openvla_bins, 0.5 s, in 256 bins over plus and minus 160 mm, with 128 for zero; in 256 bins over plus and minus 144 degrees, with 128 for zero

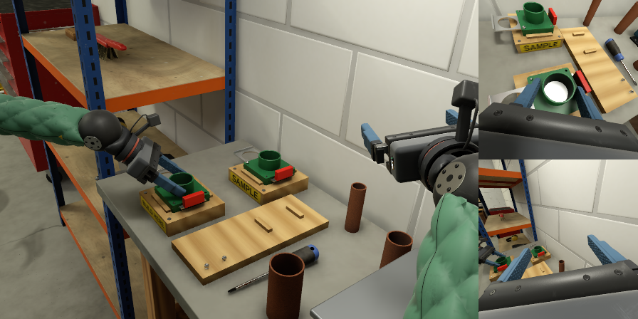R 244 -49 625, 1 -41 91, 98 -16 -8, 110. L -135 52 993, 76 54 37, 8 48 -87, 68. Base. Camera 599, 2 -88 -48

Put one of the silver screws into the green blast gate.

128 128 128 128 128 128 255 123 108 101 125 124 130 64 128 128 128
